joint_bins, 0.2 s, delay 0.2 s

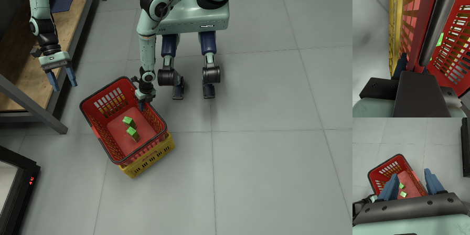R joints 67 18 21 108 72 34 48, 352 -467 551, 68 18 -71, 26 -97 0, 62. L joints -57 98 -27 74 164 6 -68, 256 -248 218, 24 -29 -93, 58 -72 38, 24. Torso joints 9. Camera 862 75 1191, -48 -13 -87, -4 99 -13

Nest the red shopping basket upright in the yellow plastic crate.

128 128 128 128 128 128 128 167 128 128 128 128 128 128 128 0 128
